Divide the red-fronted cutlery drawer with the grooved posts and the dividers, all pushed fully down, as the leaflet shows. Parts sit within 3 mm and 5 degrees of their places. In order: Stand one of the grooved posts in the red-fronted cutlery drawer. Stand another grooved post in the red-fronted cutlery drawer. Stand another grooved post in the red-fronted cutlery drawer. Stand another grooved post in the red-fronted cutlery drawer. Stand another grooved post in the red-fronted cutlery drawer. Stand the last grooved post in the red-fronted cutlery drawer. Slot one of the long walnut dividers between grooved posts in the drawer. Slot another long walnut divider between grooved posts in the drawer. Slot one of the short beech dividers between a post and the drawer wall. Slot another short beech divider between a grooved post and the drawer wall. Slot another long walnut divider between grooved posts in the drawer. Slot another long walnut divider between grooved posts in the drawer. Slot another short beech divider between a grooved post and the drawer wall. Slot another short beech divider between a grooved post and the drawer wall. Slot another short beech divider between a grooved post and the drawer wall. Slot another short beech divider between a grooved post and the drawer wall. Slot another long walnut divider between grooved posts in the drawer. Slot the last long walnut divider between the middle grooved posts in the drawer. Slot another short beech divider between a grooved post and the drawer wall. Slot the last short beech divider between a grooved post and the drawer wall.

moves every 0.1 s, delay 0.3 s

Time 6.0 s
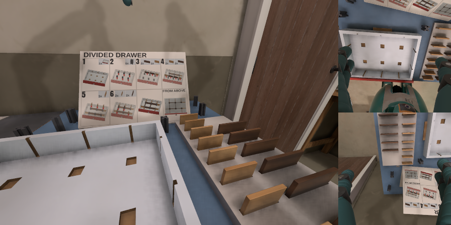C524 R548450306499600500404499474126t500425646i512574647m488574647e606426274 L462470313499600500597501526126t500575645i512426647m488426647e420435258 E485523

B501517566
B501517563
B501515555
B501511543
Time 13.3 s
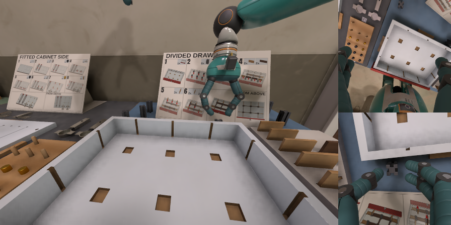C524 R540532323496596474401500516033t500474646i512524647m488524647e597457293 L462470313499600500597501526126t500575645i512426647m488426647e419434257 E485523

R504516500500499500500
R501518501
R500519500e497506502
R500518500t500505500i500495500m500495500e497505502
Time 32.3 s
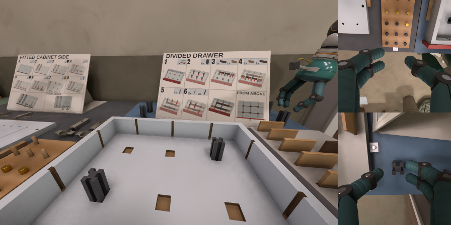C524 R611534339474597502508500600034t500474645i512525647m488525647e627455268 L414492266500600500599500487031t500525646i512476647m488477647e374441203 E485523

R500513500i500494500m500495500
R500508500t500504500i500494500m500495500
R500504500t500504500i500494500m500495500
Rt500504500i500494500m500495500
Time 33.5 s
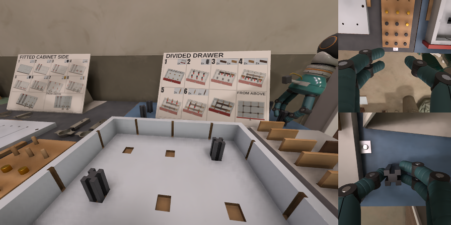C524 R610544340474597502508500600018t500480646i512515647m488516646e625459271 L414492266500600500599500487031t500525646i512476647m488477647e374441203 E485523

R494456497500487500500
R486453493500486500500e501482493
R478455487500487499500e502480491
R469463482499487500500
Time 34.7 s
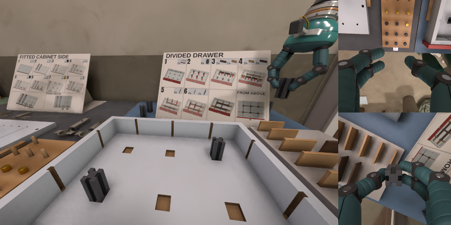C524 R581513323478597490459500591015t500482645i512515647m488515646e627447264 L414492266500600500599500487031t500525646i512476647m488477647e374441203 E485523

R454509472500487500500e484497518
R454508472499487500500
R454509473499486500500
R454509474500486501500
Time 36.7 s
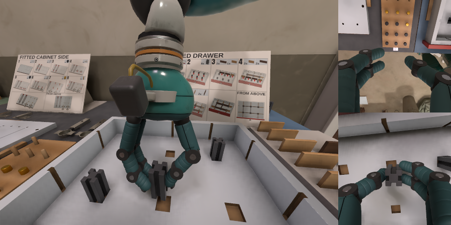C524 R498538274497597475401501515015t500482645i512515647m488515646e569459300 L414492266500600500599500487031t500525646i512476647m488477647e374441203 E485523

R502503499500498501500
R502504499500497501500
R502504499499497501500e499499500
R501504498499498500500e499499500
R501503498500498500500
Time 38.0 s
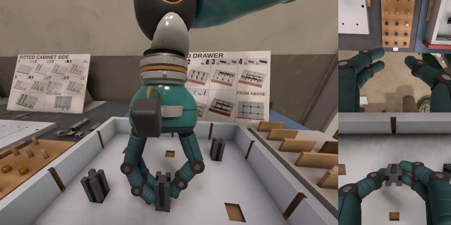C524 R499542272497596473400499506015t500482645i512515647m488515646e570461300 L414492266500600500599500487031t500525646i512476647m488477647e374441203 E485523

R500503500
R500503500
R500502500
R500502500
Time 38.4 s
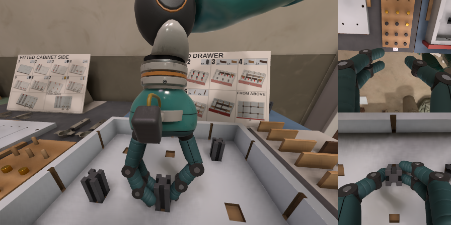C524 R499543272497596473400499506015t500482645i512515647m488515646e569462300 L414492266500600500599500487031t500525646i512476647m488477647e374441203 E485523

hold
hold
R500501500t500517493i500485494m500489496
R500500500t500506498i500495498m500496499
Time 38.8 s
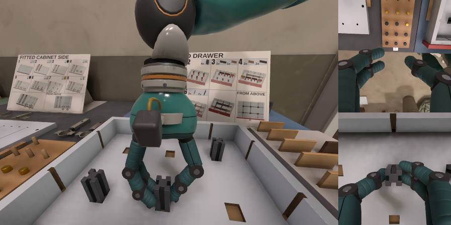C524 R499544272497596473400499506015t500482645i512515647m488514646e569462300 L414492266500600500599500487031t500525646i512476647m488477647e374441203 E485523

Rt500499500i500501500m500501500
Rt500498500i500502500m500502500
Rt500497500i500503500m500503500
Rt500496500i500504500m500504500
Rt500494500i500507500m500507500
Rt500497500i500505500
Rt500499500
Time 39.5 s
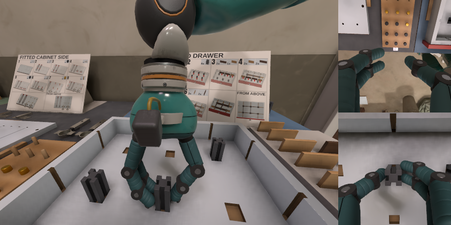C524 R499544272497596473400499507020t500479645i512517647m488517647e569462300 L414492266500600500599500487031t500525646i512476647m488477647e374441203 E485523

R500493500
R500482500
R503475502502501500500
R508473504503502499500
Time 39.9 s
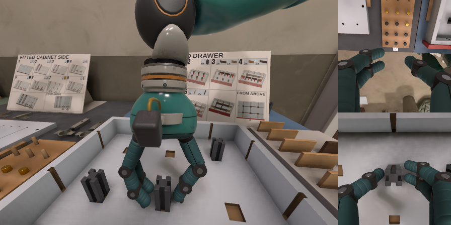C524 R499544272497596473400499507031t500475645i512523647m488523647e569462300 L414492266500600500599500487031t500525646i512476647m488477647e374441203 E485523

R520477511504503499500
R534484518505504499500t500499500i500502499m500501500e536482491
R543490523506504500500e545484486
R546494525506504499500m500501500
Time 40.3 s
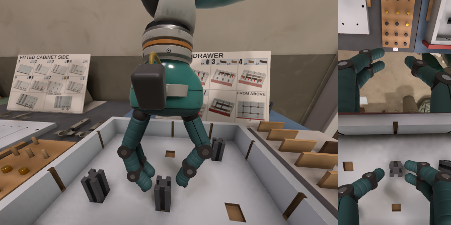C524 R500536273497597475400499508031t500475645i512523647m488524647e572456299 L414492266501600500599500487031t500525646i512476647m488477647e374441203 E485523

R547496525506504499500i500501500
R548500525506504498500
R548500526506504498500
R548500526506504498500
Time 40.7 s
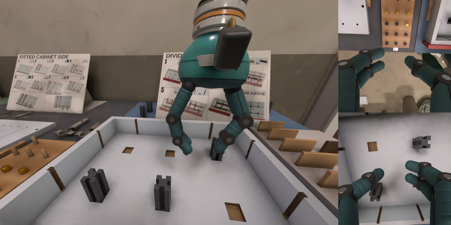C524 R518528283496599485401498514033t500474645i512525646m488525647e591449293 L414492266501600500599500487031t500525646i512476647m488477647e374441203 E485523

R548500526506504498500
R548500526507504498500e532494471
R548500526506504498500
R547499526506504498500
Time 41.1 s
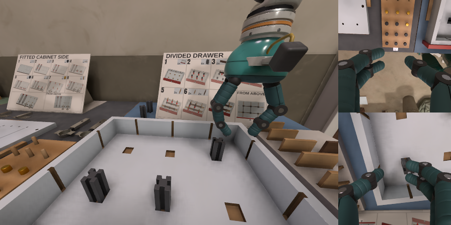C524 R539529294498600493402499520033t500474645i512525646m488525647e610449283 L414492266501600500599499487031t500525646i512476647m488477647e374441203 E485523

R548500526506504498500
R548500525506504498500
R547500526506504498500
R547500526506505498500
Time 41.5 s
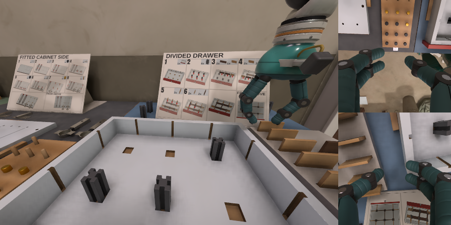C524 R561528306500600503403499526033t500474645i512525646m488525647e623447270 L414492266501600500599499487031t500525646i512476647m488477647e374441203 E485523

R548500526506505497500
R548500526507504497500
R547501527506504497500
R545500529506504497500
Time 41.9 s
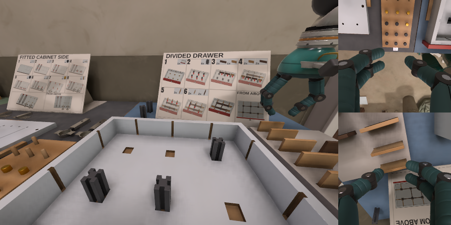C524 R582528317503599511405499533033t500474645i512525646m488525647e630448260 L414492266501600500599499487031t500525646i512476647m488477647e374441203 E485523

R543500532506504497500
R540500536506505497500
R533500541506505497500e492503516
R526501545506504497500e487504524
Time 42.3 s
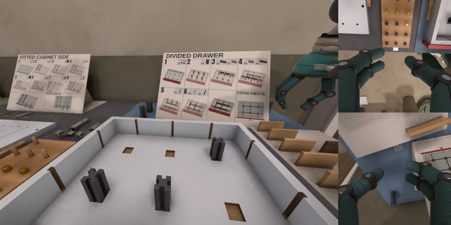C524 R603528329508598520408500538033t500474645i512525646m488525647e632448256 L414492266501600500599500487031t500525646i512476647m488477647e374441203 E485523

R516500549507504497500e482506530
R505503551506504496500
R498500548507504496500
R496504539506504497500
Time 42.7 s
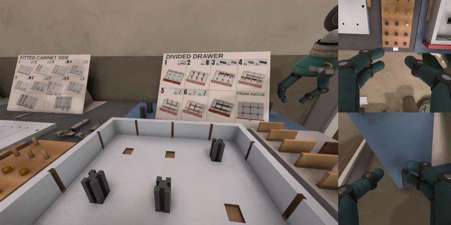C524 R619529347513595527411499545033t500474645i512525646m488525647e629450263 L414492266500600500599500487031t500525646i512476647m488477647e374441203 E485523

R496507527506504497500
R497509516506504496500
R498507507504503497500
R499502503
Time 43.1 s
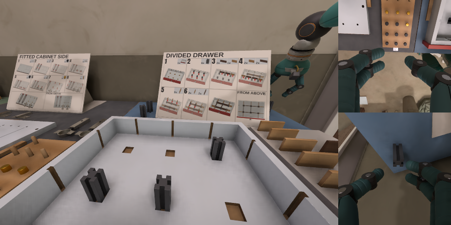C524 R620529367519592534413500550033t500474645i512525646m488525647e619455277 L414492266500600500599500487031t500525646i512476647m488477647e374441203 E485523

hold
hold
R501506495
R504511492
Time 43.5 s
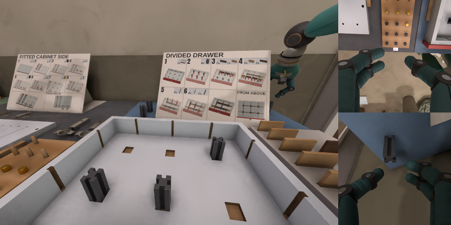C524 R620532371524589538416500554033t500474645i512525646m488525647e617457280 L414492266500600500599500487031t500525646i512476647m488477647e374441203 E485523

R504513494
R502513498
R500513500
R500513500
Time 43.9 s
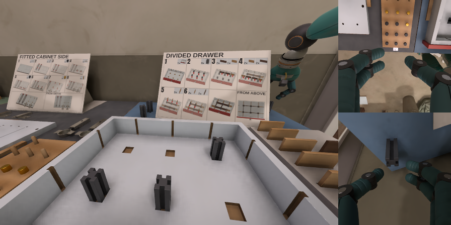C524 R620534370524589538416500554033t500474645i512525646m488525647e618457279 L414492266501600500599499487031t500525646i512476647m488477647e374441203 E485523

R500513500
R500513500t500504500i500497500m500496500
R499510500i500496500m500495500
R500507500t500504500i500496500m500495500
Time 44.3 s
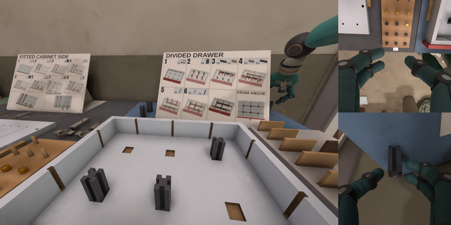C524 R621540369524589538416500554033t500474645i512525646m488525647e618459279 L414492266501600500599500487031t500525646i512476647m488477647e374441203 E485523

Rt500504500i500496500m500495500
Rt500504500i500496500m500495500
Rt500504500i500496500m500495500
Rt500504500i500496500m500495500
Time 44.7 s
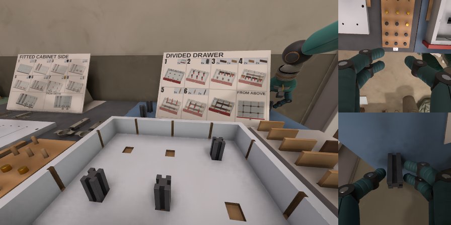C524 R621544369524589538416500554026t500478645i512522646m488521647e617462280 L414492266500600500599500487031t500525646i512476647m488477647e374441203 E485523

Rt500499500i500496500m500500499
Rt500504498i500498499m500496498
Rt500513495i500492497m500489496
Rt500522490i500486494m500483493
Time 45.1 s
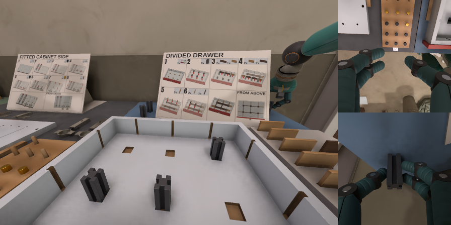C524 R621544369524589538416500554019t500481645i512519646m488517647e617462280 L414492266500600500599500487031t500525646i512476647m488477647e374441203 E485523

Rt500523490i500484494m500482493
hold
R501500500t500521490i500484494m500482493
hold
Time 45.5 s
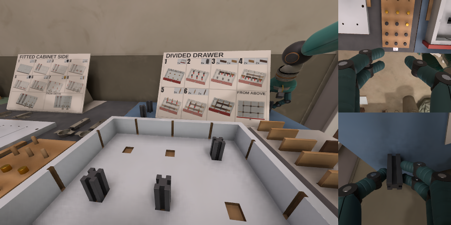C524 R621544369524589538416500554016t500483645i512517646m488516646e617462280 L414492266500600500599500487031t500525646i512476647m488477647e374441203 E485523

hold
hold
R500490498500502500500
R500479494500505500500e503485494
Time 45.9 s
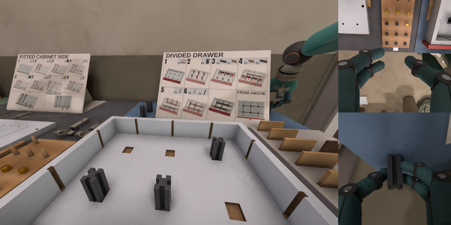C524 R621544369525589538416500554015t500484645i512517646m488516646e617462280 L414492266500600500599500487031t500525646i512476647m488477647e374441203 E485523

R501470483501507500500
R501467471500508500500
R502469462500509501500
R501471457500509501500
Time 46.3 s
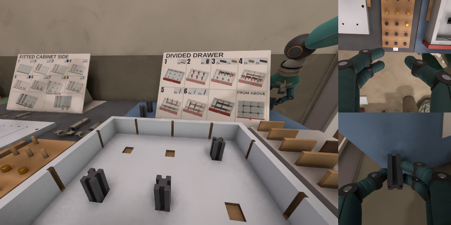C524 R621538367526589537418500558015t500484644i512517646m488516646e618459279 L414492266500600500599500487031t500525646i512476647m488477647e374441203 E485523

R495474454499509500500
R486478454499509500500
R477484456500509500500
R470488458500509500500
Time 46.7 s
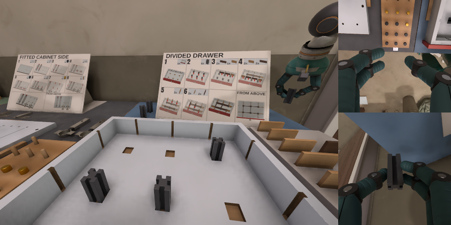C524 R621525350530589534427499568015t500484644i512517646m488516646e627450266 L414492266501600500599499487031t500525646i512476647m488477647e374441203 E485523

R464492461499509501500
R460495463499509501500
R457497466499509500500
R456499468499509500500
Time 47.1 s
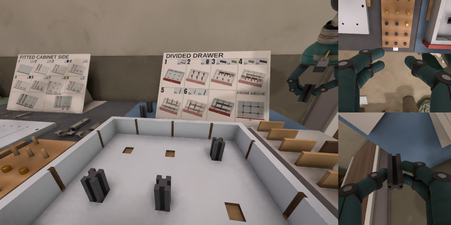C524 R611518331535589530436499577015t500484644i512517646m488516646e632447256 L414492266501600500599499487031t500525646i512476647m488477647e374441203 E485523

R455500468499509500500e485496524
R455500468500509500500e480494528
R455500469500510501500e475495530
R456502469499510501500e473498532
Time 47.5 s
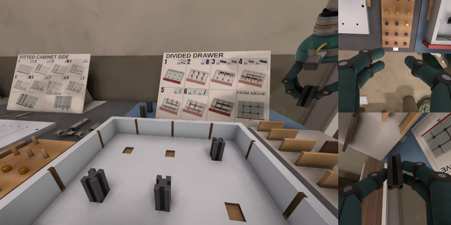C524 R592517316538589525447499585015t500484644i512517646m488516646e630446260 L414492266500600500599500487031t500525646i512476647m488477647e374441203 E485523

R455498470500509501500e468496532
R455500468499509500500e461498535
R455500469500509500500e456498534
R456501469500509500500e453498531
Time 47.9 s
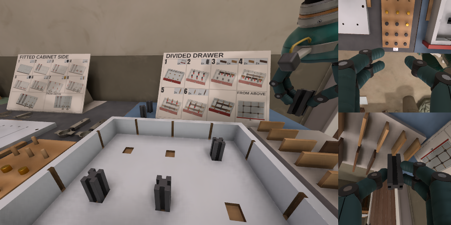C524 R572517302541589520460498591015t500484644i512517646m488516646e620444272 L414492266500600500599500487031t500525646i512476647m488477647e374441203 E485523

R456502469500509501500e449498527
R456504469500510501500e446500524
R457510469499510500500i500483493e444504521
R459515471500509501500
